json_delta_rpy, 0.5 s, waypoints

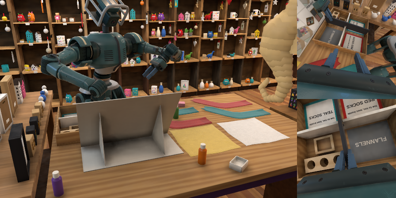R 423 -364 91, -45 24 -86, 47 88 0, 9. L 418 -18 238, -30 -69 -66, -92 40 0, 50. Base. Camera 1345 -959 560, -66 68 -33, 72 70 -1

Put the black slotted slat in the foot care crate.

{"right": {"position": {"x": 0.5, "y": -0.1, "z": -13.3}, "rotation": {"roll": 0.1, "pitch": 0.2, "yaw": 0.0}, "grip": 0.00}, "base": {"forward": 0.0, "left": -0.1, "turn_left": 0.0}}
